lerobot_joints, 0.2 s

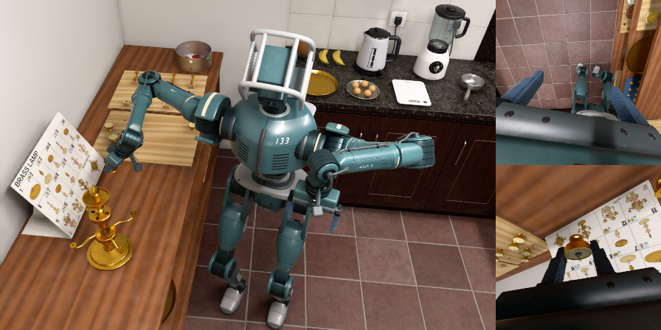R joints 94 115 -100 135 -126 100 -67, 216 -547 214, -4 -54 -84, 100 -8 0, 40. L joints 147 47 -120 105 129 -97 50, 382 228 443, 0 0 -100, 0 -100 0, 110. Torso joints 425. Base. Camera 1219 319 1407, -69 -23 -68, -36 93 4
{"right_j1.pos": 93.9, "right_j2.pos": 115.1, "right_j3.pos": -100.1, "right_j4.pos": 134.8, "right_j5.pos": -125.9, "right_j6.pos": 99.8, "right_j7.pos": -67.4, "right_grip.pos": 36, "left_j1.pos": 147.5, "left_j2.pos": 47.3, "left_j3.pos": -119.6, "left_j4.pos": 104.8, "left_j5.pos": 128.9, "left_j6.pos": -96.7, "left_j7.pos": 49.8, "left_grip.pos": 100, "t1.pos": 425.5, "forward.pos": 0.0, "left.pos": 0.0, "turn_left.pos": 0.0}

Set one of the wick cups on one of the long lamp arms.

{"right_j1.pos": 94.1, "right_j2.pos": 103.2, "right_j3.pos": -99.5, "right_j4.pos": 137.5, "right_j5.pos": -122.6, "right_j6.pos": 103.8, "right_j7.pos": -60.7, "right_grip.pos": 27, "left_j1.pos": 147.5, "left_j2.pos": 47.2, "left_j3.pos": -119.5, "left_j4.pos": 104.7, "left_j5.pos": 128.9, "left_j6.pos": -96.8, "left_j7.pos": 49.8, "left_grip.pos": 100, "t1.pos": 424.7, "forward.pos": -0.2, "left.pos": -0.1, "turn_left.pos": 0.0}
